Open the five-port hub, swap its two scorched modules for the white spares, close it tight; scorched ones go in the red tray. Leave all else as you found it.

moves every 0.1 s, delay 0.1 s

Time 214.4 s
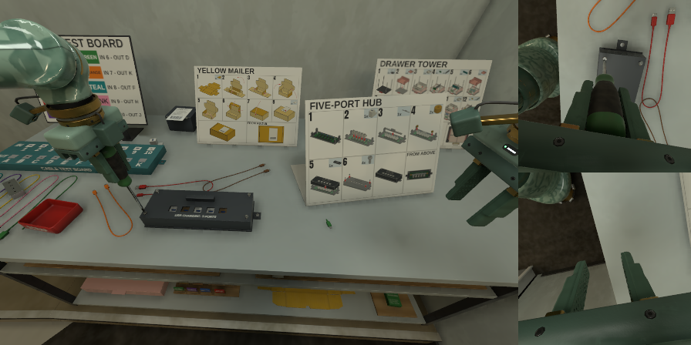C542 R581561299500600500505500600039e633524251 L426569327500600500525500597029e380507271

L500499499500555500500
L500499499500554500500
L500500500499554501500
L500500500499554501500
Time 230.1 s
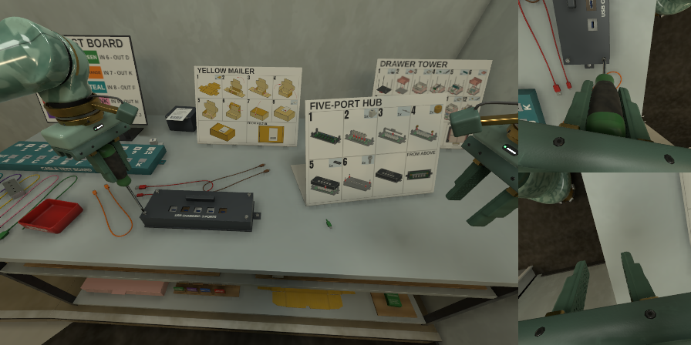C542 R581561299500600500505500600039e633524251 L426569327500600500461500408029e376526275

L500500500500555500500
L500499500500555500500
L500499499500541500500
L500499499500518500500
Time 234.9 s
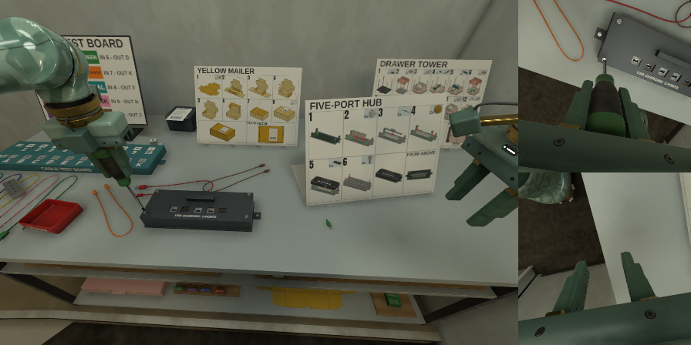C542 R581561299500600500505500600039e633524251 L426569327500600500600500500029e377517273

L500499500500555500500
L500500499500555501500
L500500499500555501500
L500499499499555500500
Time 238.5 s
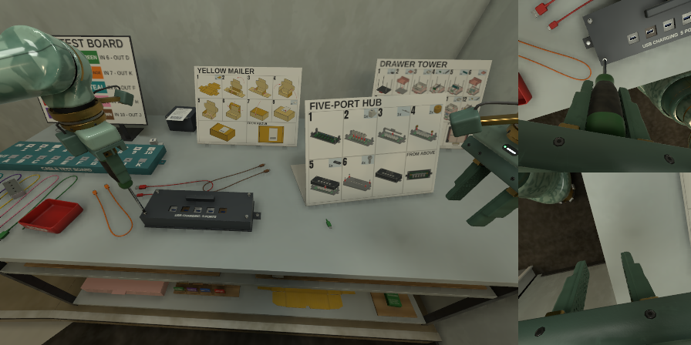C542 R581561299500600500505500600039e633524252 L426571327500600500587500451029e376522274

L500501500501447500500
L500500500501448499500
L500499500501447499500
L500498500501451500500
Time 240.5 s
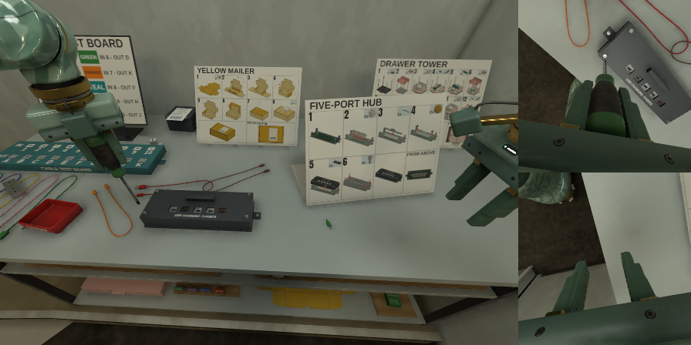C542 R581561299500600500505500600039e633524252 L426562327500600500586500551029e378512272

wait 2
B500502500
B499509500
B498520500
B497530500
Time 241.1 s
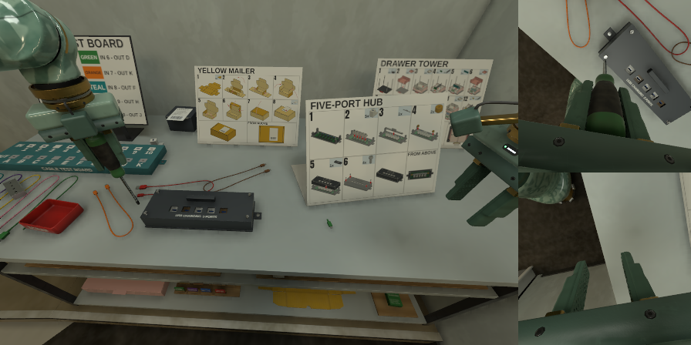C542 R581561299500600500505500600039e632524251 L425562327500600500586501552029e377512272

B495538500
B495544500
B495548500
B494550500
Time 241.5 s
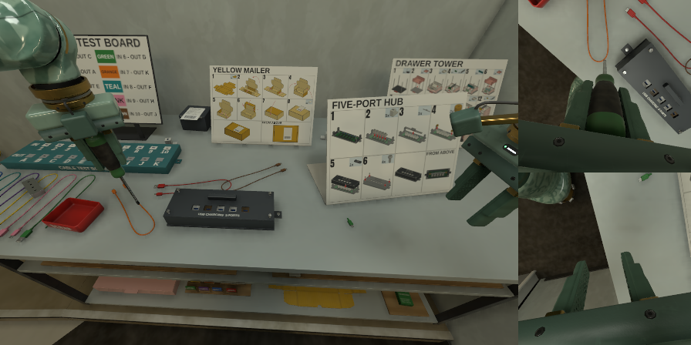C542 R581561299500600500505500600039e633524252 L425562327500600500586500552029e378512272

B494550500
B495547500
B495542500
B496536500
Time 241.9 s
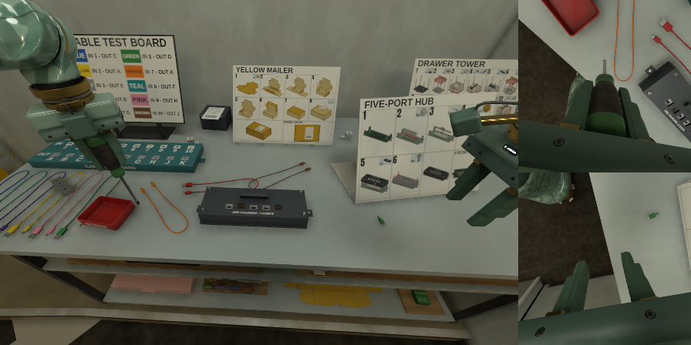C542 R581561299500600500505500600039e633524252 L426562327500600500586500552029e379512272

B497528500
B498519500
B499509500
hold
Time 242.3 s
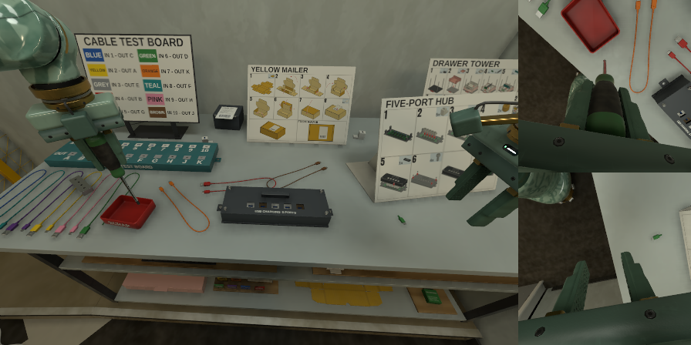C542 R581561299500600500505500600039e634524251 L426562327500600500586500551029e379512272

hold
hold
hold
hold
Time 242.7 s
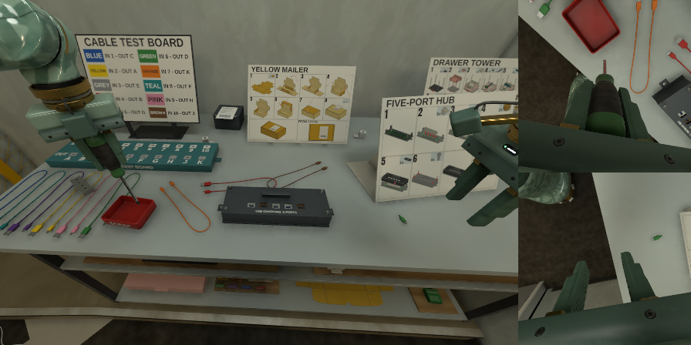C542 R581561299500600500505500600039e633524251 L425562327500600500586500552029e378512272

hold
R481509512 L499486481500517500500
R461517524500500500497 L497474463500533500500
R453519527 L494474455500538500500
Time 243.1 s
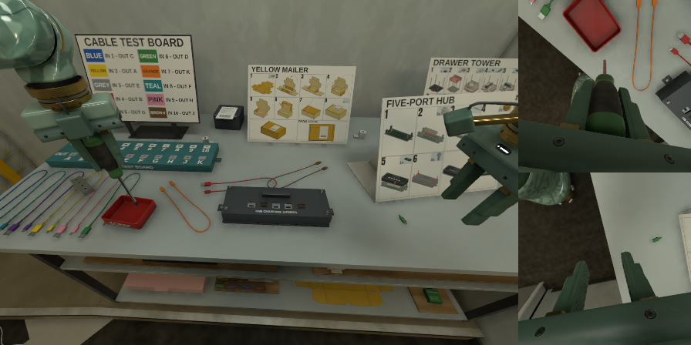C542 R578563301500600500505500600039e631524255 L425559324500600500591500542029e376512270

R454520528 L495479455499537500500
R455520528 L498487471499523500500
R455520529
R454521530
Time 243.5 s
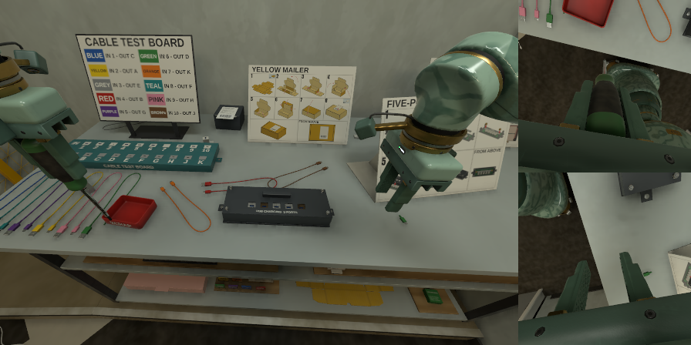C542 R558571313501600499505501600036e619525276 L423551307500600501600500495029e371514260

R454520529501499501497
R454520528 L500499498
R455520528
R455520529
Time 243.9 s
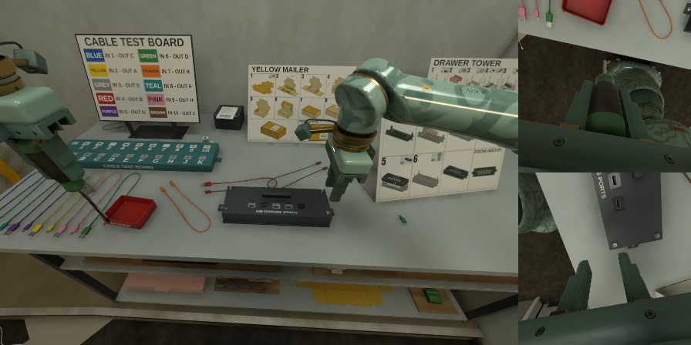C542 R538580326500600499504501600033e601529292 L424551307500600500600500494029e371513260

R455521529
R455522528502500500500
R459520525
R475512515
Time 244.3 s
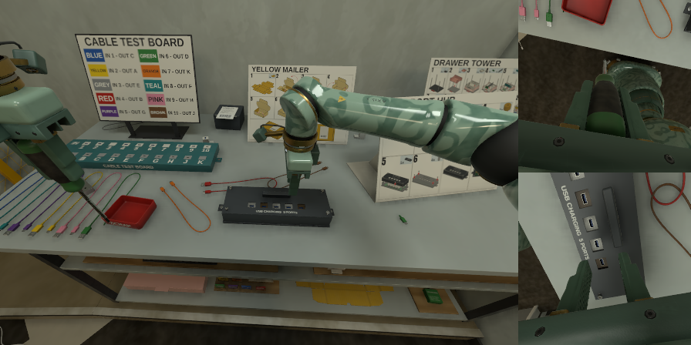C542 R518590338500600499505501600033e579534301 L424551307500600500600500494029e371513259

R491504506
hold
hold
R500513499500500501500
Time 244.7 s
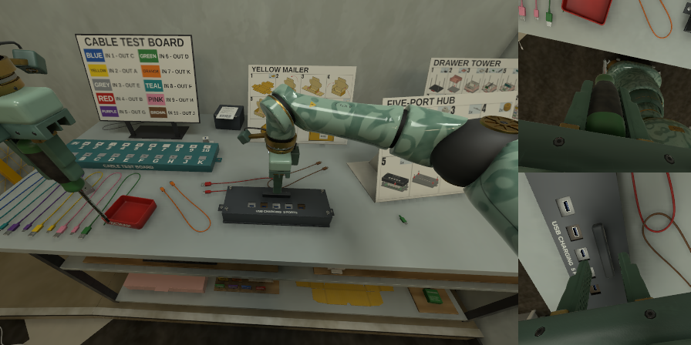C542 R511594343500600500505500600033e571536303 L423551307500600500600500494029e371513260

R500526499500500502500
R501524499
R501513499
R500506499
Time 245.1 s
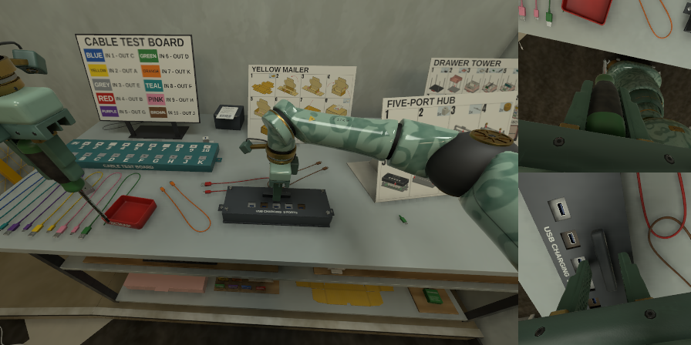C542 R511602342498600500505500600033e572541302 L423551307500600500600500494029e371513259

hold
hold
R500499500500500500467
hold
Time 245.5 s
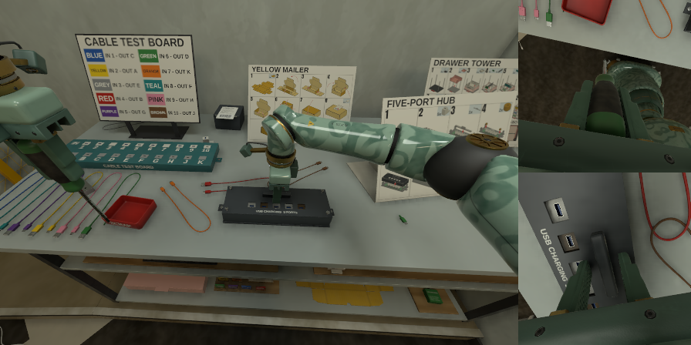C542 R511603342498600500505500600033e572542303 L423551307500600500600500494029e371513259

hold
hold
R501498500
R501493500
R500489499
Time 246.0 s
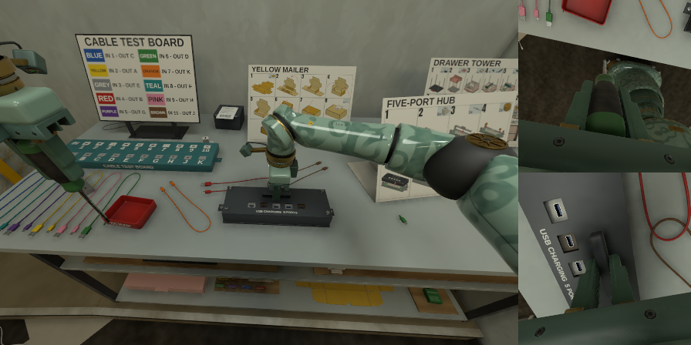C542 R511603343498600500505500600013e572542303 L423551307500600500600500494029e371513259

R500492499
R500496499
hold
hold
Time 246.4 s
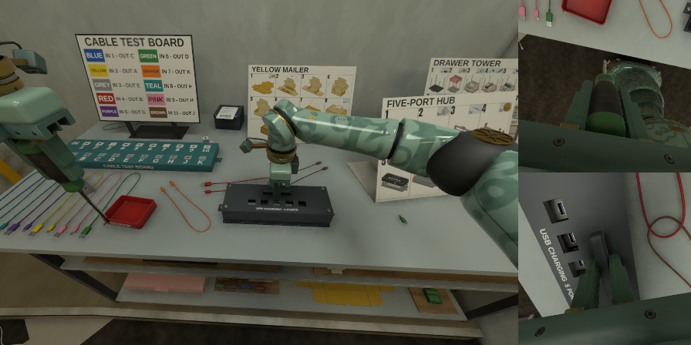C542 R511600342498600500505500600013e572540303 L423551307500600500600500494029e371513260

R500482500
R504467498
R522470492
R543480485e543491489
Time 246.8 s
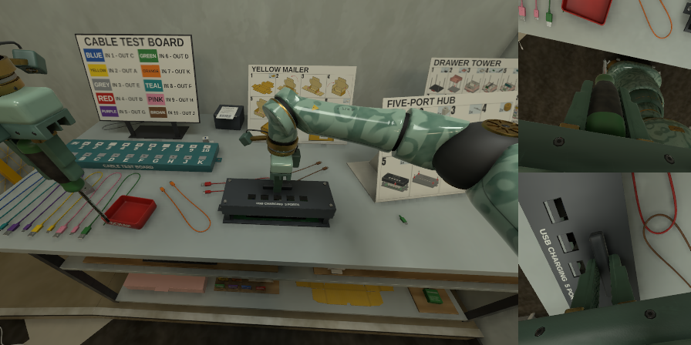C542 R512593342498600500504500600013e574536302 L424551307500600500600500494029e371513259

R554488482e552497483
R556494481
R555497480499500499500
R555499480
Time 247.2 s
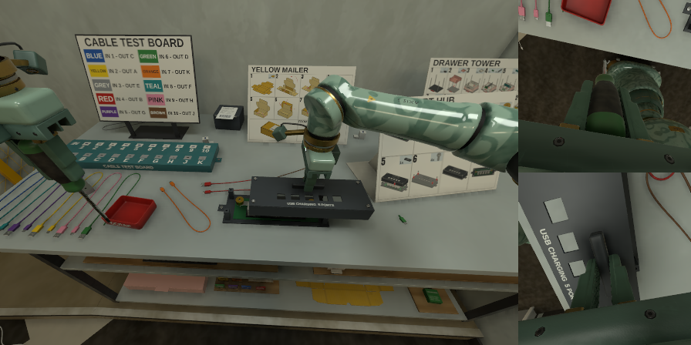C542 R533588336498600501504499600013e594533296 L423551307500600500600500494029e371514260

R556499480
R556500480
R556500480
R556501480499500499500
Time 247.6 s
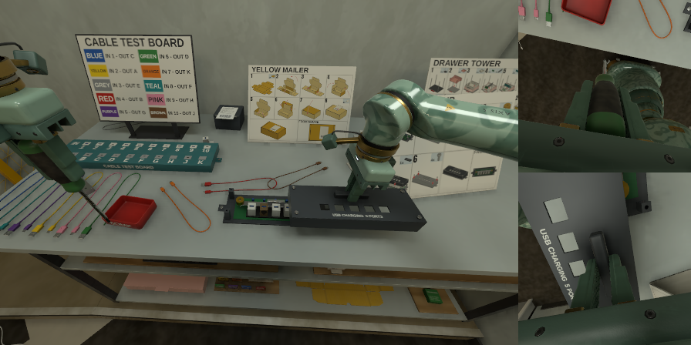C542 R557587327498600501504499600013e614533282 L423551307500600500600500494029e371514260

R555502480
R555503480
R555508481
R550514482
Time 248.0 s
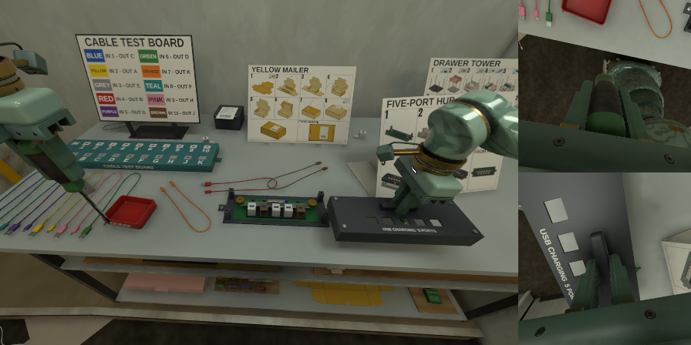C542 R582588319499600501504499600013e629533263 L423551307500600500600500494029e371514260

R530520489
R509524496
R500524499
R500522500
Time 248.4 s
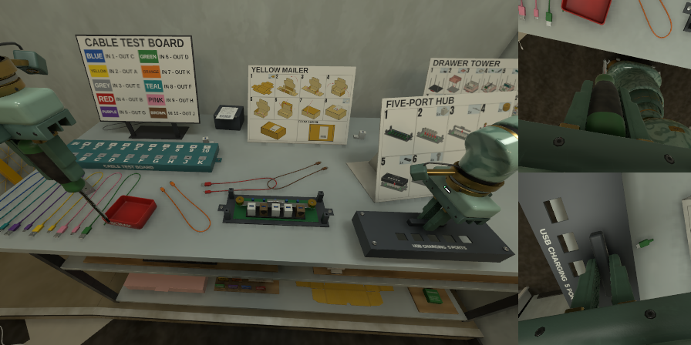C542 R595597315499600500504500600013e633537253 L423551307500600500600500494029e371514260

R501517499
R500511499
R499505499
hold
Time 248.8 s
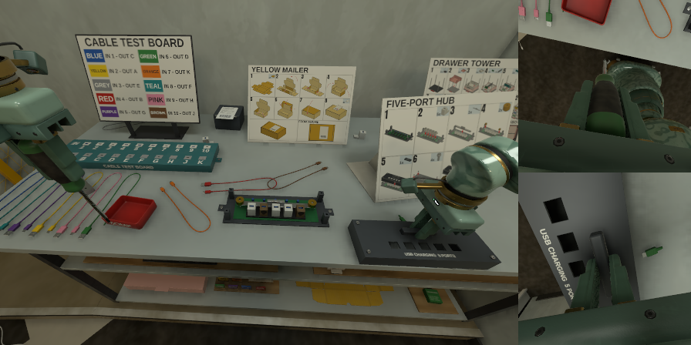C542 R595605315499600500504500600013e633539253 L423551307500600500600500494029e371514260

hold
R501501500500500499521
hold
hold
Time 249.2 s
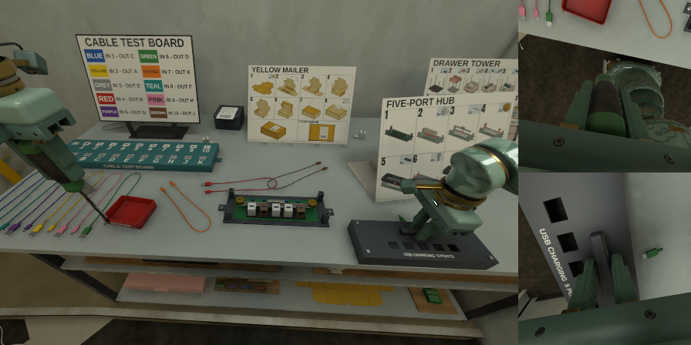C542 R596605315499600500504500600033e633539253 L424551307500600500600500494029e371514260

R500500499
R500498499
R500487500
R498477501500504500500
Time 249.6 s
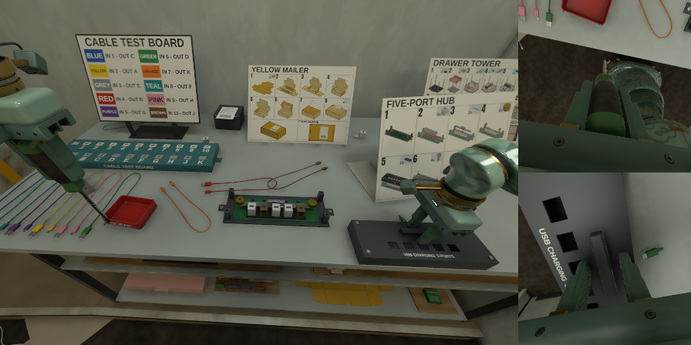C542 R596605314500600500504500600034e633539253 L423551307500600500600500494029e371514260

R489478504500522500500
R478484509500542500500
R473490512500551500500
R471494512500552500497
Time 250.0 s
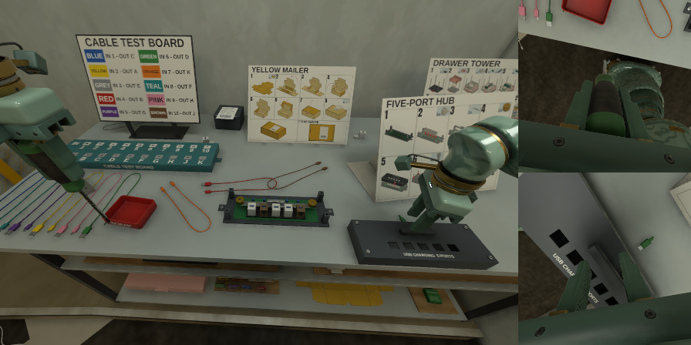C542 R589596317500600500546500589034e632537257 L423551307500600500600500494029e371514260

R470496512500552500500
R470498512500552500500
R470499512500552500500
R471499513501552500500e483505524
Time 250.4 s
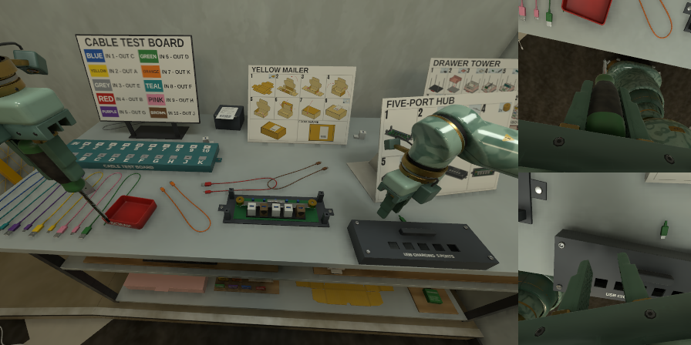C542 R576595323500600499596500528031e626540268 L423551307500600500600500494029e371514260

R470499513501552500500
R470499512501552500500
R470500512501552500500
R471500512500552500500
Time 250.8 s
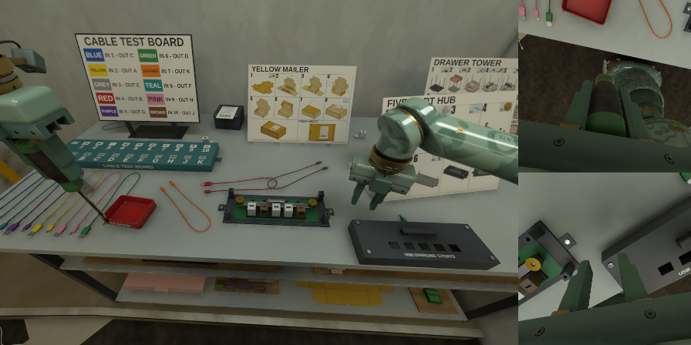C542 R562594328500600500587500451031e617543279 L423550307500600500600500494029e371513259

R471500512500552500500
R470501513501552500500
R470503512501552500500
R470504512501553500500
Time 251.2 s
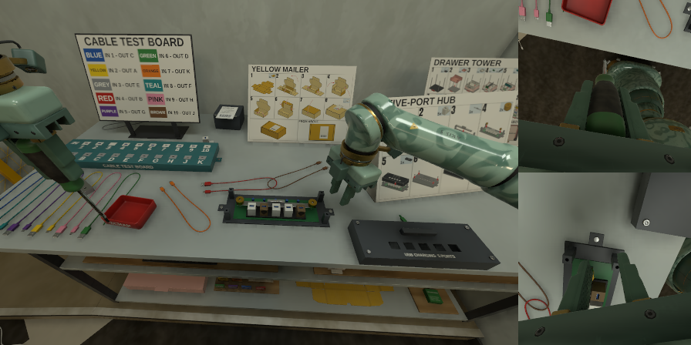C542 R549594334500600500525500403031e606548288 L423550307500600500600500494029e371513259

R472508511500552500500e474510513
R476511510501548500500e478505510
R486513506501530500500e487506505
R496512501
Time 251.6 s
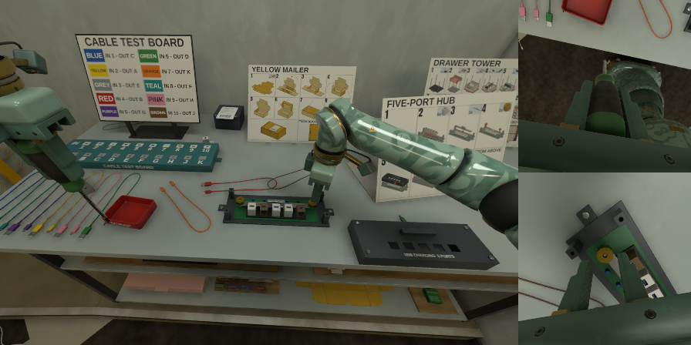C542 R538599339500600500454500411031e595553294 L424551307500600500600500495029e371513260

R500507499
R501501499500500500500
hold
hold
R501511500
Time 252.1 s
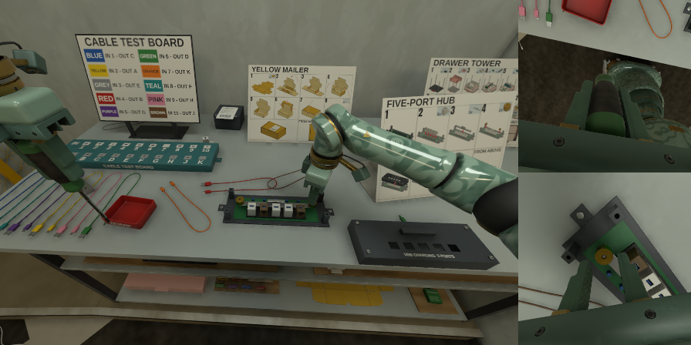C542 R537602339500600500450500413031e593554294 L423551307500600500600500494029e371513260

R501521500
R500518500
R500509499
R500503499
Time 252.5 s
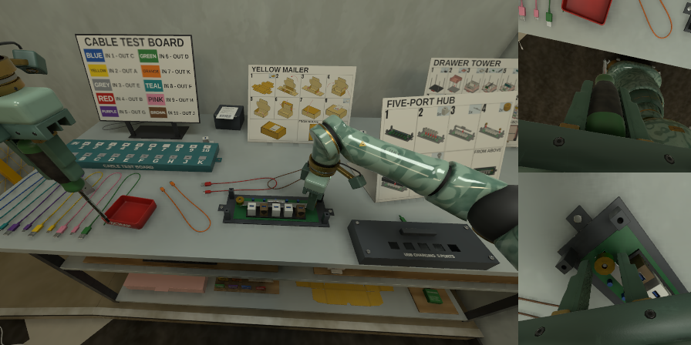C542 R537608339500600500450500413031e593558293 L423551307500600500600500494029e371513259

R500500499501500501469
hold
R500500500500500500500
R500500499
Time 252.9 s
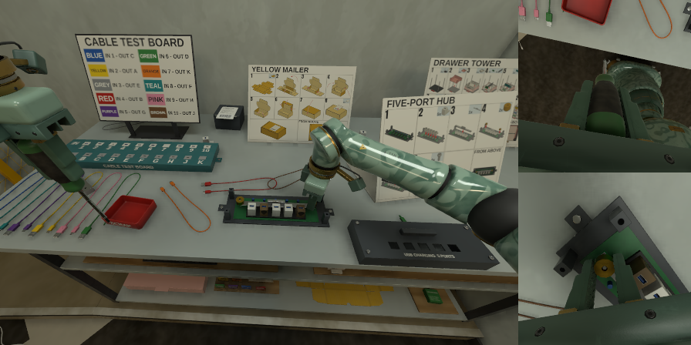C542 R537609339499600501450500413022e593559293 L423551307500600500600500494029e371513259

R500500499500496500500
R500500499500477500500
R500500499500456500500
R500500499500446499500
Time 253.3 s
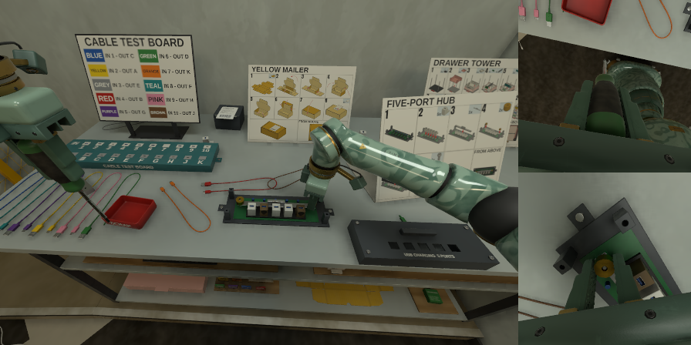C542 R537609339499600501464500407021e594558293 L423551307500600500600500494029e371513260

R500500499500445499500
R501500499500445499500
R501500499500445500500
R501500499500445500500
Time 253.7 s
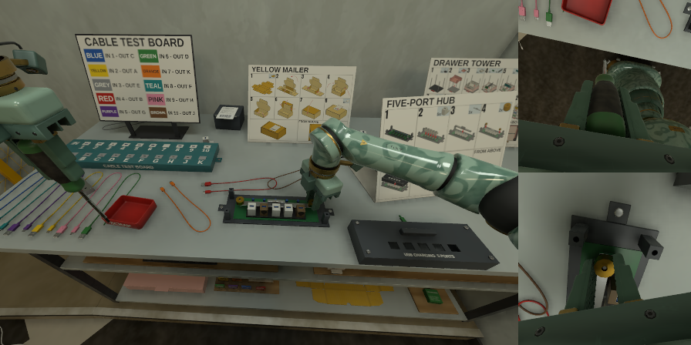C542 R537609339499600501545501411021e595552294 L423551307500600500600500494029e371513260

R501500499500445499500
R501500499500445499500
R501500499500445499500
R501500499500445499500
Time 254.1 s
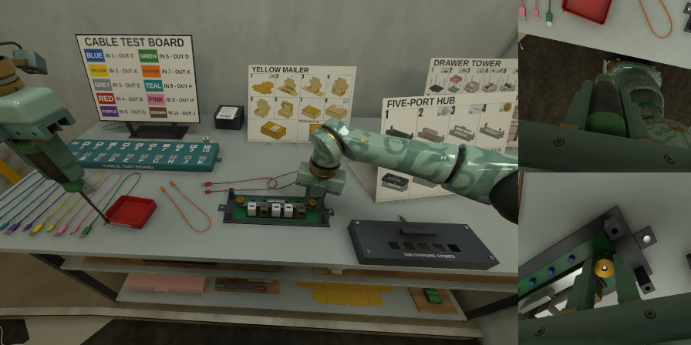C542 R537609339499600500597501475021e595547295 L424551307500600500600500494029e371513260

R501499499500445499500
R501500499500445499500
R501500499500445499500
R501500499500446499500
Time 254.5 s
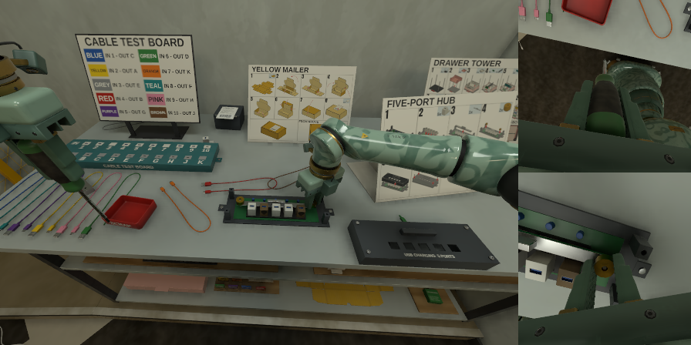C542 R537609339499600500583501556021e595542296 L424551307500600500600500494029e371513259

R501499499500445499500
R501499499500444499500
R501499499500445499500
R501499499500446499500
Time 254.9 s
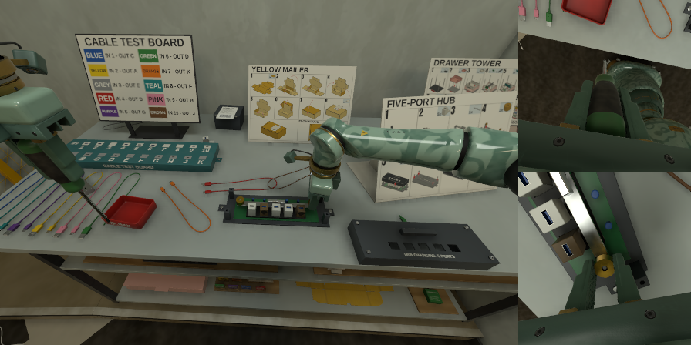C542 R537609339499600500513500599021e594538296 L424551307500600500600500494029e371513259

R501499500500445499500
R501499500500445499500
R501499500500445499500
R502499500501445499500
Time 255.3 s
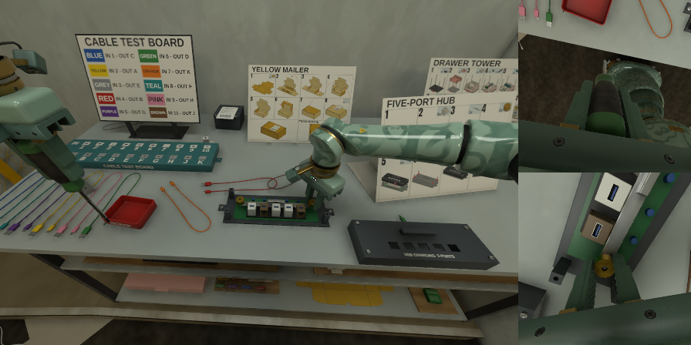C542 R537609339499600500435499576021e593534297 L424551307500600500600500494029e371513260

R502499500501445499500e500497500
R502499500500445499500
R501499500500449499500
R501499500500469499500
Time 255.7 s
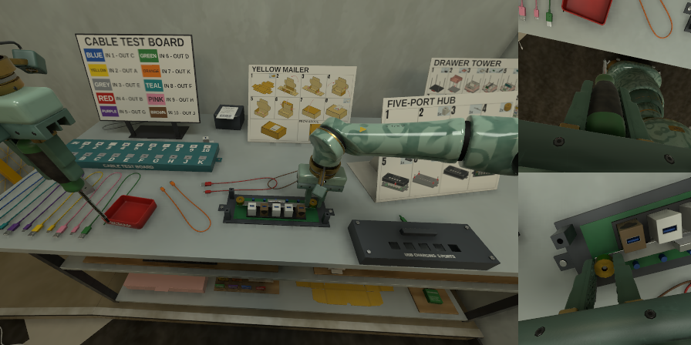C542 R537608339499600500400499501021e592532297 L424551307500600500600500494029e371513259

hold
hold
hold
R502499500500500499510
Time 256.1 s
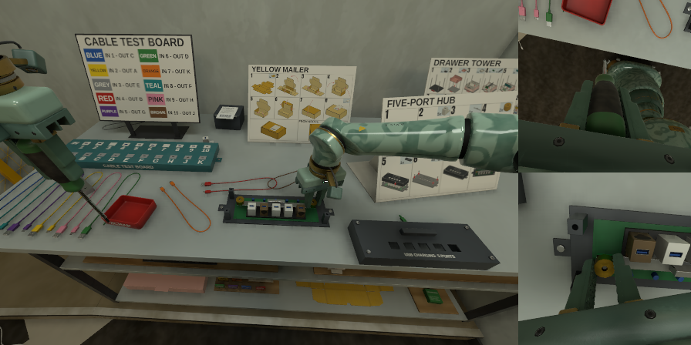C542 R537609339499600500404499473021e592531297 L424551307500600500600500494029e371513259

R502499500500500499506
hold
hold
R499495499
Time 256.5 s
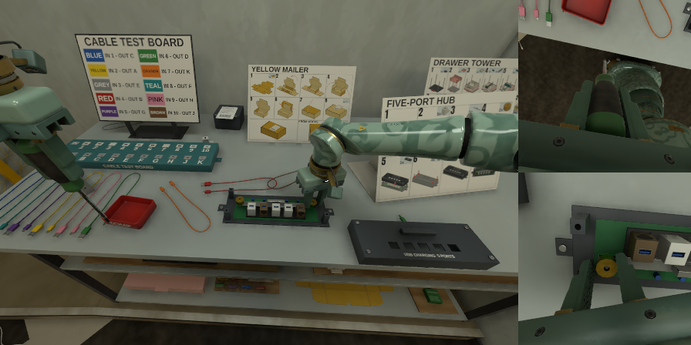C542 R538608339500600500404500473027e592531297 L423550307500600500600500494029e371513260

R500488499
R500486500500513500504
R500492499500535501500
R500497499501550501500
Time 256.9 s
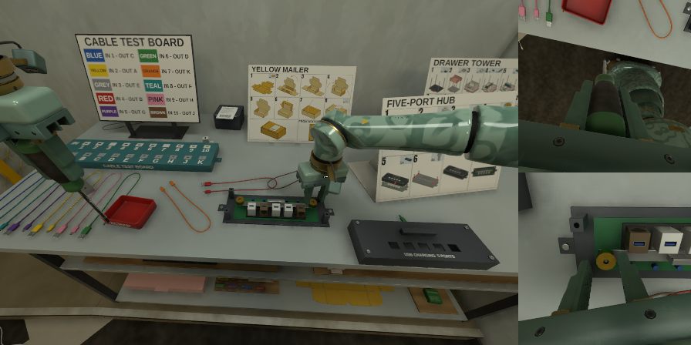C542 R537604339500600500401500489031e592529296 L423550307500600500600500494029e371513260

R500499499500555500500
R500499500500555500500
R500500500500555500500
R500500499500555500500
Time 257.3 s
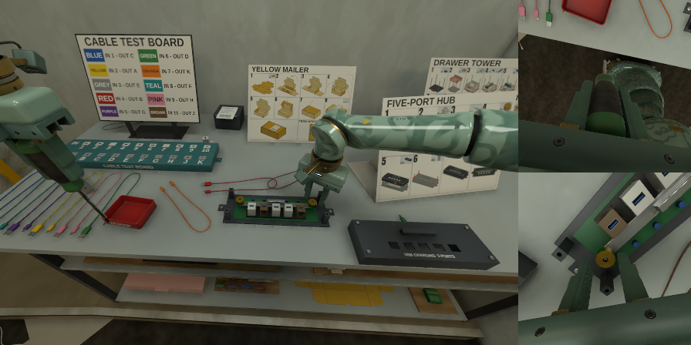C542 R538604339500600500425500566031e593531296 L423551307500600500600500494029e371513259

R500500499500555500500
R500499500501555500500
R500500500501554500500
R500500499501555500500
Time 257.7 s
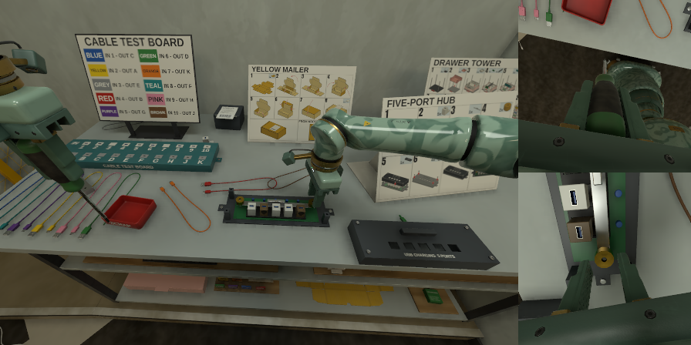C542 R538604339500600500499500600031e594534296 L423550307500600500600500494029e371513259

R500499499500555500500
R500500499500555501500
R500500500501555500500
R500500500501554500500
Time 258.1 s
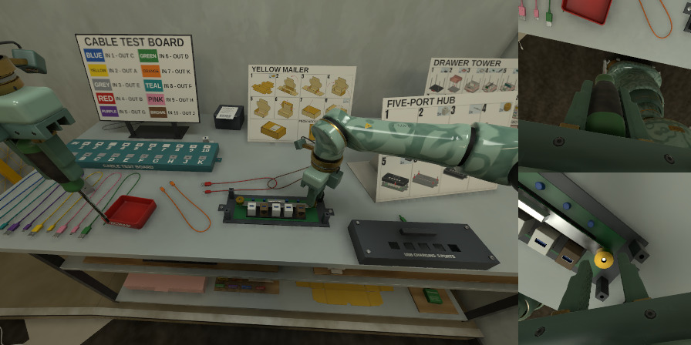C542 R538604339499600500575500567031e595537296 L423551307500600500600500494029e371513259

R499499499500555500500
R500499499500555500500
R500500500500555500500
R500500499500555500500
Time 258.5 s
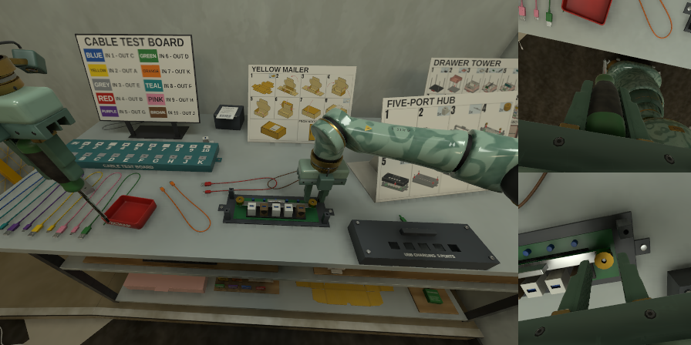C542 R538604339500600500599500488031e595541295 L423551307500600500600500494029e371513259

R500499499501555500500
R500500499501554500500
R500500500500555500500e499515498
R500500500500554500500
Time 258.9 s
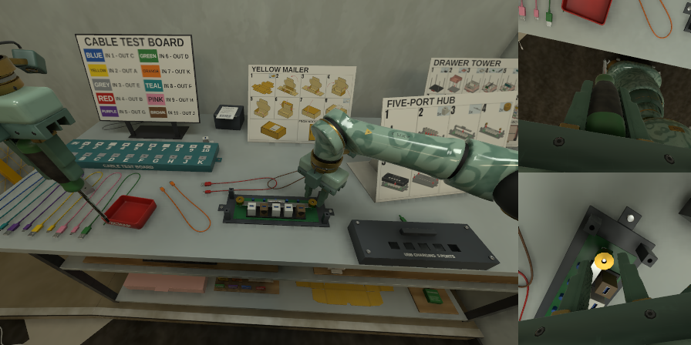C542 R538604339500600500557501418031e595546295 L423551307500600500600500494029e371513260

R500500499500554500500
R499499499500555500500
R499499499500555500500
R500503499500542500500
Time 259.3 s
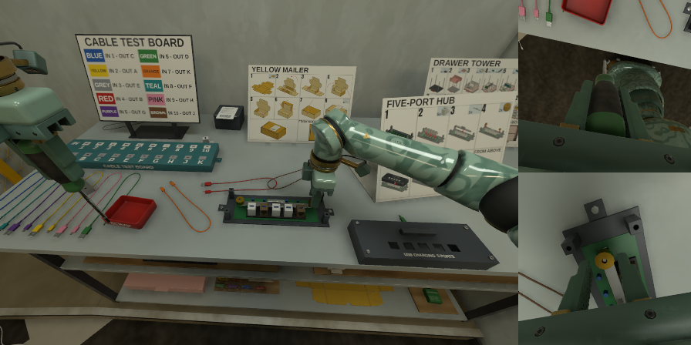C542 R537604339500600500476500403031e594552294 L423551307500600500600500494029e371514260

R500511499500519500500
R500512500
R501508500501500500500
R501504499501500500469
